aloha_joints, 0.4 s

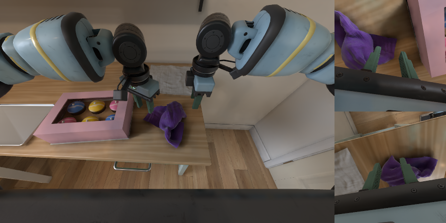R joints 128 29 -88 102 98 -94 -14, 488 -101 103, 0 1 -100, -100 4 0, 42. L joints 129 27 -91 105 99 -91 46, 470 81 89, 0 -1 -100, 53 85 -1, 41. Torso joints 368. Base. Head 0 52. Camera 203 0 402, 61 0 -79, 0 -100 0
[2.253, 0.472, -1.591, 1.834, 1.727, -1.580, 0.806, 0.38, 2.240, 0.509, -1.542, 1.788, 1.718, -1.635, -0.242, 0.38, 0.368, 0.000, 0.000, 0.000, 0.000, 0.908]

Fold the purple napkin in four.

[2.248, 0.465, -1.594, 1.830, 1.722, -1.574, 0.844, 0.38, 2.229, 0.476, -1.537, 1.767, 1.712, -1.628, -0.274, 0.38, 0.368, 0.000, 0.000, 0.000, -0.001, 0.908]
